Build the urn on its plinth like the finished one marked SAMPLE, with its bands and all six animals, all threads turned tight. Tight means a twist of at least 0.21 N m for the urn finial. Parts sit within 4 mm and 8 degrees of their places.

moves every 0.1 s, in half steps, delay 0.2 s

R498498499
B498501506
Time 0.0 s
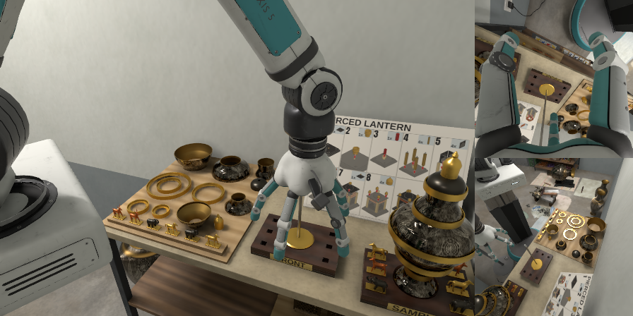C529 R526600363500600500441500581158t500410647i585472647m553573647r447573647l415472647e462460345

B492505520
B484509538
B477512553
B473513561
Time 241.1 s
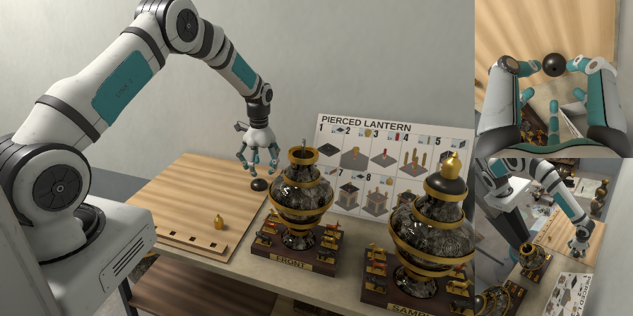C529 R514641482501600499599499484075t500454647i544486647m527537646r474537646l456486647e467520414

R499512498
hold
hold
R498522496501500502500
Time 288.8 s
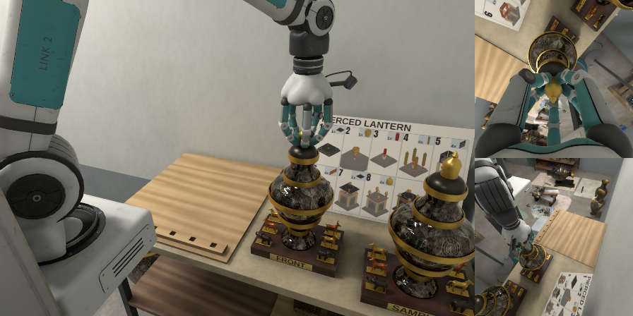C529 R535580411501600499430500428021t500481647i518494646m511514647r489515647l481494647e453478365

Rt500499500i500500501m501500500r501500500l500501500
R499498498500500500500i501500500r500501500l499500500
Rm501501500
Rt500500499i501500499r500501499l500500499
Rt500499499i501499499m501501499r499501499l499500499
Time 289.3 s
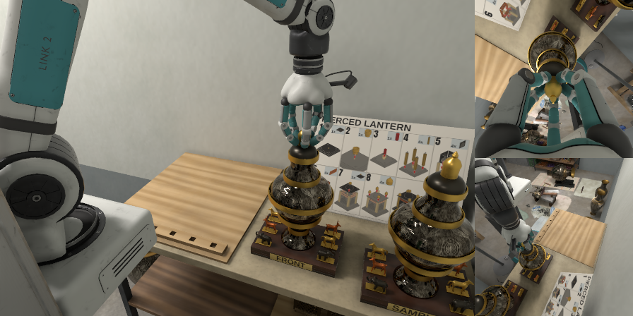C529 R535580411500600499430500429025t500479647i519494647m512516647r488516648l480493648e453478365

Rt500495499i505498499m503505499r497505499l495498499
Rt500495500i505498500r496505499
Rt500497500i504499500m502504500r497503500l497499500
Rr499501500
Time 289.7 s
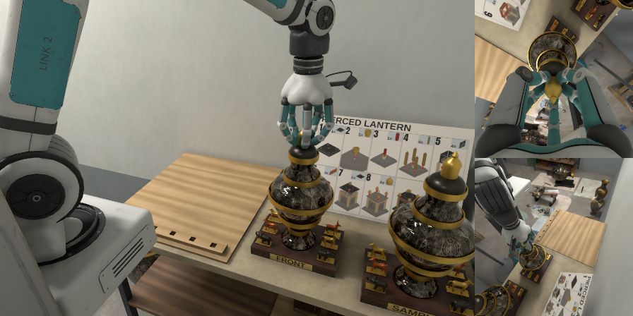C529 R535580411500600499430500428032t500475646i522492646m514519646r486520646l476492646e453478365

R496498497500472500500
R496498497500430500500
R497498499501402502500
R497498499501396502500
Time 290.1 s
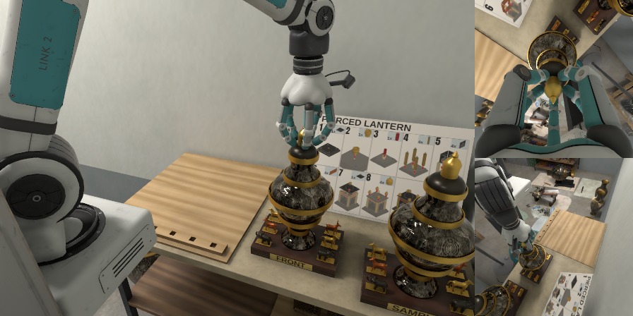C529 R535580411501600499449499414035t500474646i524492646m515520646r485521646l475492647e453478365

R499498498500394500500
R499498498500394500500
R499498498498394501500
R499498498499394503500
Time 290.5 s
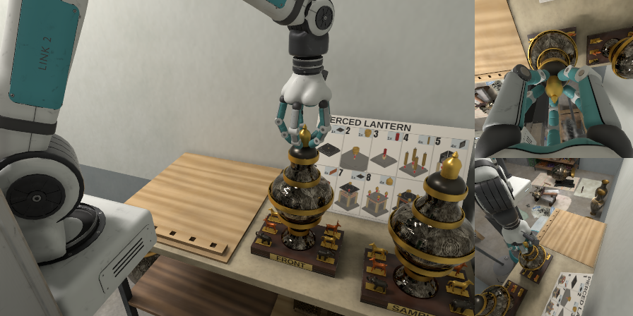C529 R535580411501600499524499403035t500474646i524492646m515520646r485521646l475492647e452478365

R499498498501394502500
R498498496501394502500
R498498496500392500500
R499498498500392500500
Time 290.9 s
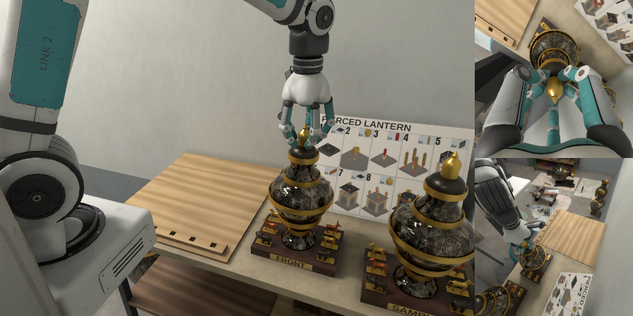C529 R535580411500600499585499448035t500474646i524492646m515520646r485521646l475492647e453478365

R499498498500394500500
R499498498499394503500
R499498498499394503500
R499498498501394502500
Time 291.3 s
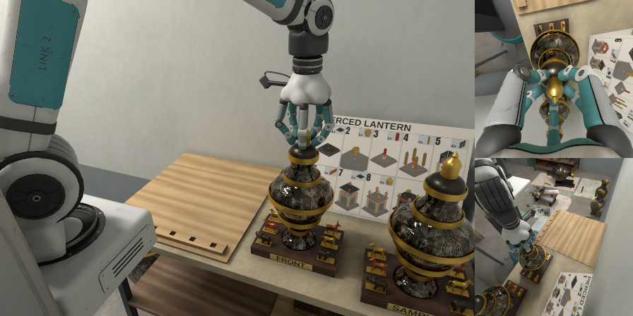C529 R535580411500600499597500524035t500474646i524492646m515520646r485521646l475492647e453478365

R497498499500394500500
R496498497500394500500
R499498498500394500500
R501498497501394502500
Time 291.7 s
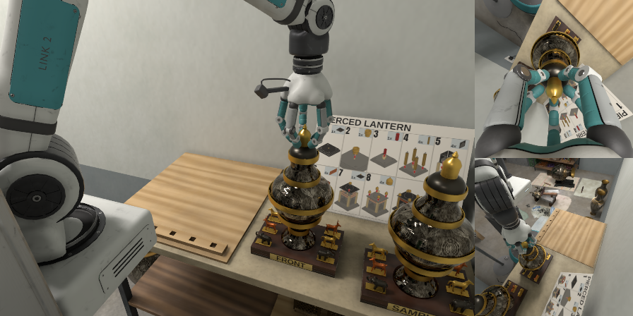C529 R535580411500600499552501585035t500474646i524492646m515520646r485521646l475492647e452478365

R499500498498394501500
R499500498500394500500
R497498499500394500500
R498496496501394502500
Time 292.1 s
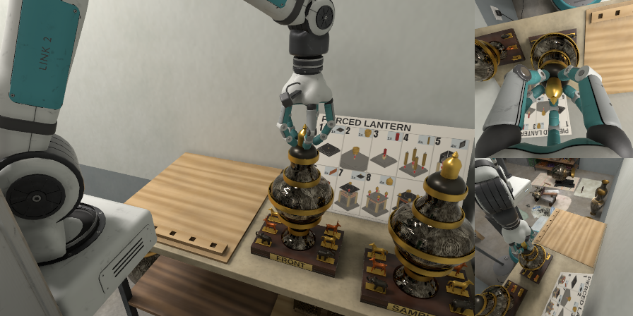C529 R535580411500600499477501597035t500474646i524492646m515520646r485521646l475492647e453478365

R499498498499392503500
R499498498500392500500
R497498499500394500500
R498498496500394500500
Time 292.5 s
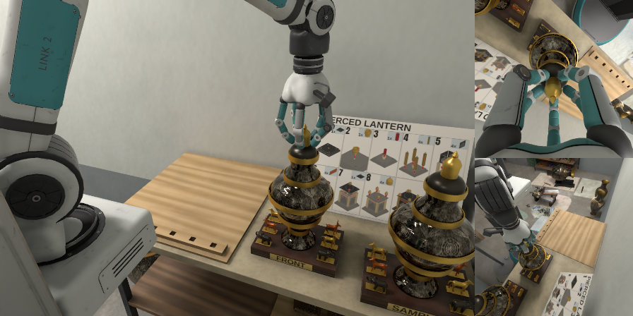C529 R535580411500600499415501552035t500474646i524492646m515520646r485521646l475492647e453478365

R499498498500394500500
R499498498500406500500t500502500i499501500m499499500r501498500l503501500
R499498498500446500500t500505500i496501500m498497500r503496500l505502500
R499500498500482500500
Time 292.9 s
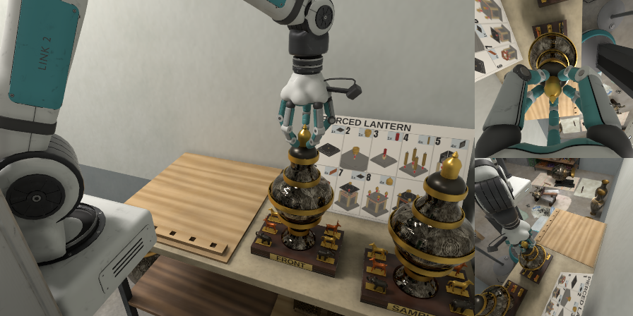C529 R535580411501600499402500481035t500474646i524492646m514520646r485521646l476492647e452478365

Rt500505500i496501500m498497500r503496500l505502499
Rt500499500i496502500m498497500r503496500
Rt500499500i496502501m498497501r503496500l501500500
Rm498496501r500500499
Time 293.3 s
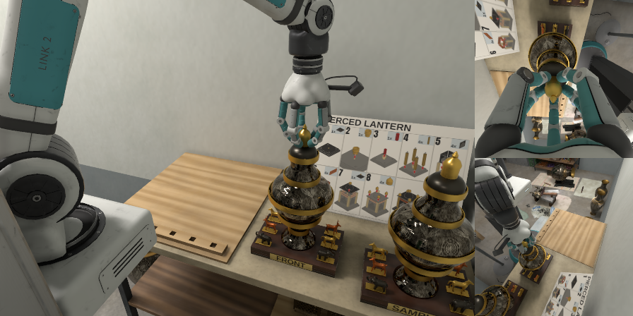C529 R535580411501600499404500473026t500478647i520493646m512517646r488517647l479494647e453478365

R498498496i501500500m497496500
Rt500501499i497501498m499498499r502498499l503501499
Rt500506497i490503495m495493495r506491496l510503495
Rt500511495i483505491m491488491r510486492l516505491
Rt500513494i480506489m489485489r512484490l520506489
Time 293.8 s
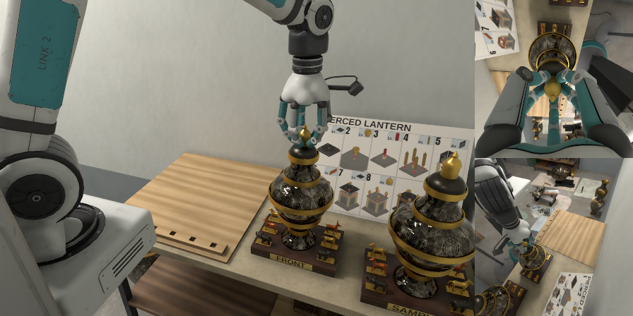C529 R535580411501600499404500473025t500477647i519494647m511515647r488516646l479493647e452478365

R499498498500514500500i481506489r511485490
R499498498500554500500
R499498498500590500500
R499498498500606500500r510484489
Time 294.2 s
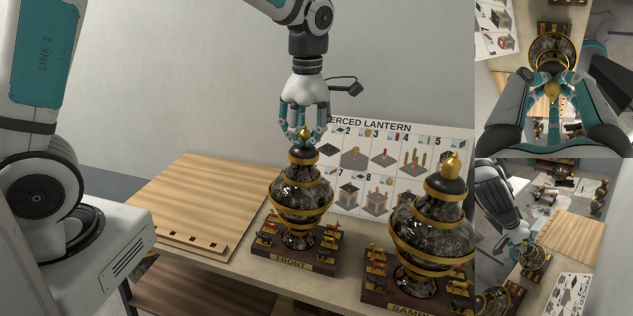C529 R535580411500600499402500481021t500479646i517494646m510514646r490515646l480494646e453478365

R501498497499608498500
R500498496499608498500
R500496496501608497500
R500498496501610497500
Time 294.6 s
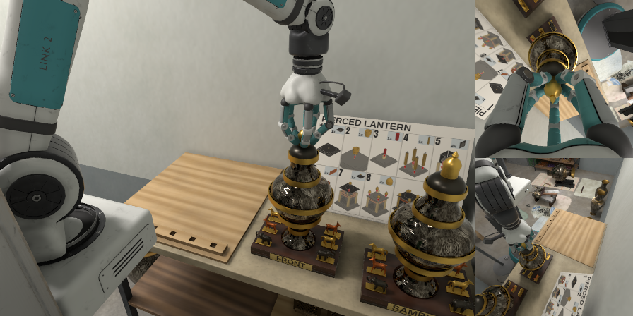C529 R535580411500600499416501555021t500479646i517494646m510514646r490515646l480494646e453478365

R499498494500610500500r509483489l519504489
R499498494500608500500
R499498494500608500500
R497498493499608498500
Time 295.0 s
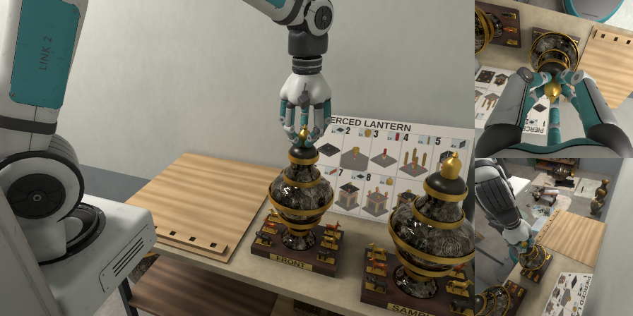C529 R535580411500600499481501598021t500479646i517495646m509514646r490515646l480494647e453478365

R497498493499610498500
R497498493500610500500i482506490m491486491r509481489
R497498493500608500500
R497498493500608500500
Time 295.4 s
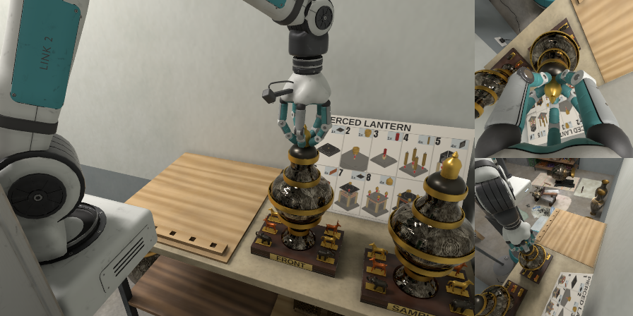C529 R535580412501600499557500582021t500480646i517495646m510514646r490515646l480495646e453478365

R495498494500610500500
R495498494500610500500
R493498494500610500500m489486490r509481487l518502490
R494498496500610500500
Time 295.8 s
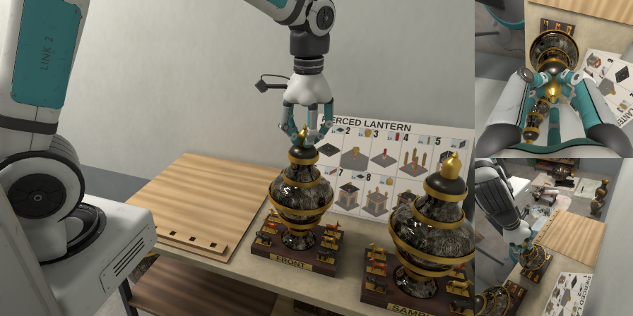C529 R535580411501600500599500516021t500480646i518494647m511514646r490515646l481495646e453478365

R494498496500608500500i482509489m487488490
R494498496500608500500m486489490r506480488l518501491
R494498496498596501500
R495498498498558501500i482511488m485490490l518499491
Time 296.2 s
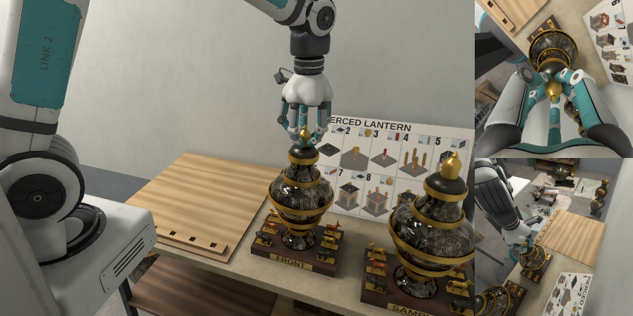C529 R535580411501600500581499441021t500480646i518492647m513512646r492516646l481496646e453478365

hold
Ri483513489m484491491l518497491
Ri483514489r504479488
R495498498500512500500
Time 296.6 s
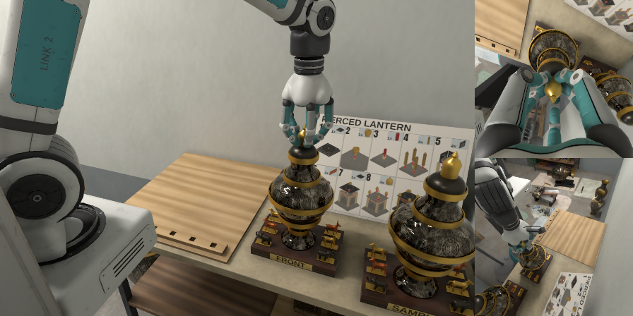C529 R535580411500600499556499417020t500480646i517492647m513512646r492515646l481496646e453478365

R495498498500544500500
R495498498500576500500i483515488m483491491r504478488l518496491
R495498498500590500500
R495498498500592500500
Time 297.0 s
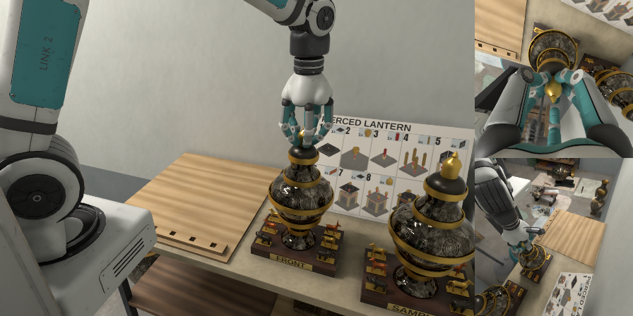C529 R535580411500600499538499407020t500480646i517492647m512512646r492515646l481496646e453478365

R496498500500592500500t501511495i484516488m482492491l518496491
R496498500500582500500
R496498500500548500500t501511495i484517488m482493490r503478488l519495491
R497498499500518500500
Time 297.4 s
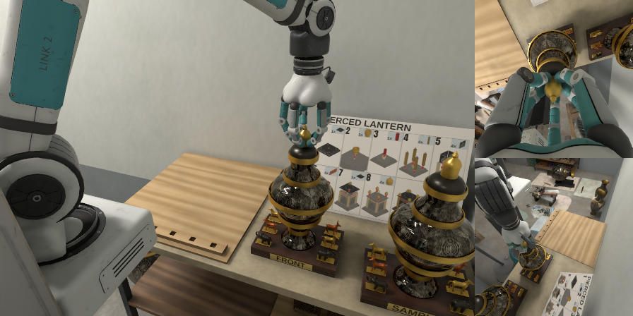C529 R535580411500600499474499403020t500480646i517492647m512512646r492515646l482495646e453478365

hold
Rt501511494m481493490l519494491
Rt501507496i488509492m490493494r505486492l512499494
Rt500502499i497503499m497499499r501496499l503500499
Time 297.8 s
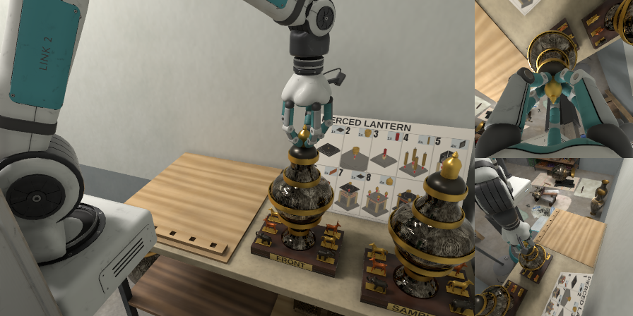C529 R535580411500600499462499408020t500480646i517492647m512513646r492515646l482495646e453478365

Rt500499500i501500500m501500500r500501500l500501500
R497498499l499500500
Rt500499500m500501500r499500500
Ri501500499r499500499l499499499
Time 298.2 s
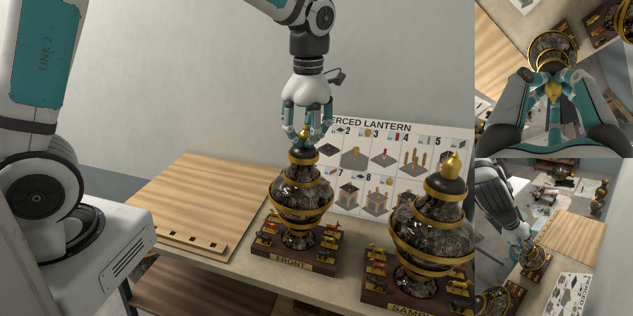C529 R535580411500600499461500408024t500479646i519491647m514513647r492517647l480495647e453478365

Rt500496499i503500499m501503499r497502499l496498499
Rt500494500i507499499m503508499r493505499l495497500
Ri507500499m503509499r493505500
Rt500498501i505500500m502506500r495503501l497498501
hold
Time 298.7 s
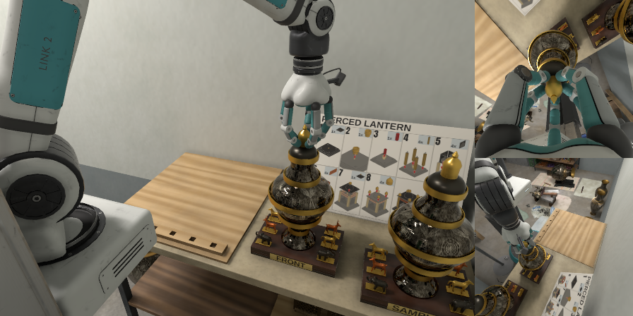C529 R535580411500600499461499408032t500474646i523491646m515518646r488520645l477493646e453478365

Ri500501501m499500501
hold
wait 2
R498476496
R498452496
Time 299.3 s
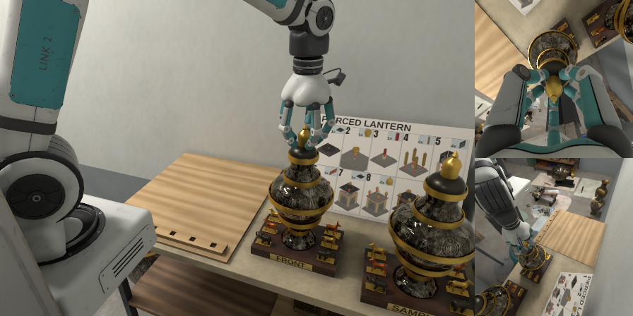C529 R535580411500600499461499408038t500473647i526492647m516522647r484522646l475492647e453478365

R496430497
R490424494t500499500i501499500m501501500r499501500l498499500
R477430484t500495500i505498500m503504500r497504500l495498500
R458444471t500492500i508497500m505507500r495507500l492497500
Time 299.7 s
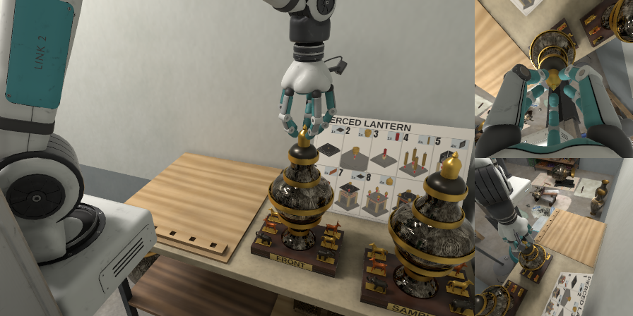C529 R535569411500600499461500408038t500473647i526492647m516522647r484522646l475492647e449477363

R434458454t500489500i510497500m507509500r494509500l490497500
R415466443t500489500i511497500m507510500r493510500l489496500
R413472442t500489500i511497500m507509500r493509500l489496500
R421476449
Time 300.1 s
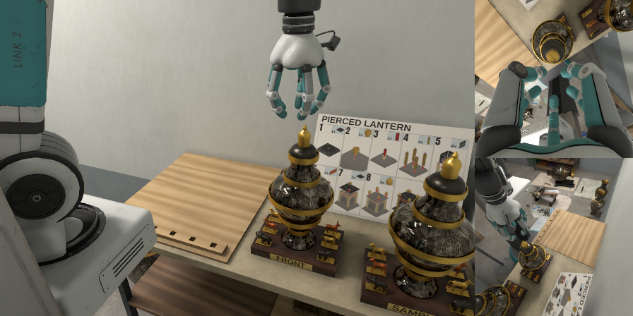C529 R524559404500600500461500408055t500464647i534489647m521529647r479529646l467489647e434473354

R441482459l495499500
R461488474r499502500
R482494486l499500500
R496498495
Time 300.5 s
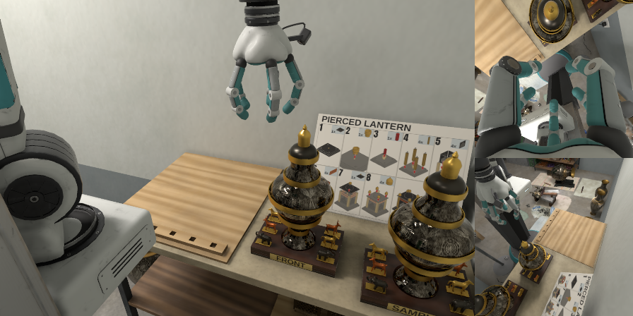C529 R509554394501600500461500408074t500455647i543486647m526536647r474536646l457486647e420472346

hold
hold
hold
hold
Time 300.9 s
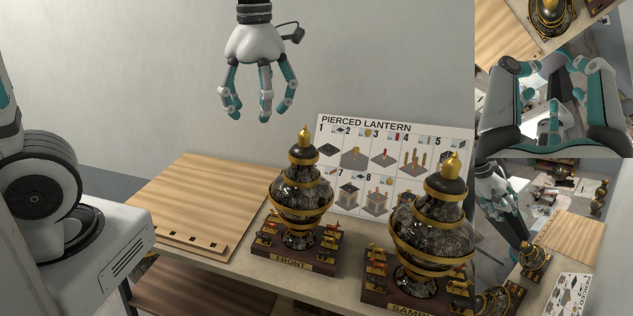C529 R507554393500600499461500408074t500455647i543486647m527536647r474537646l457486647e419472346

hold
R502500499
hold
hold
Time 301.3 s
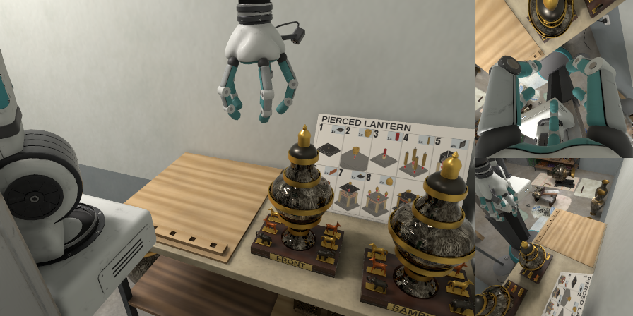C529 R507554393500600499461499408074t500455647i543486647m527536647r474537646l457486647e420472346

hold
hold
hold
hold
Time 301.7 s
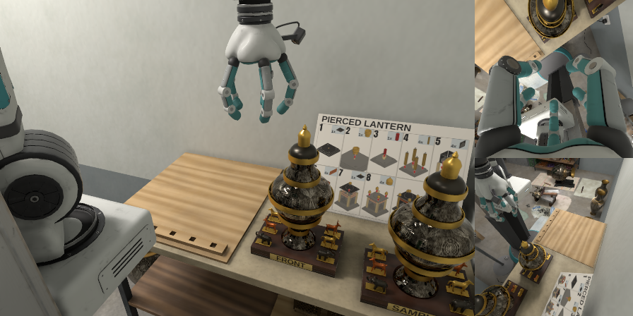C529 R508554393500600499461499408074t500455647i543486647m527536647r474537646l457486647e420472346

done
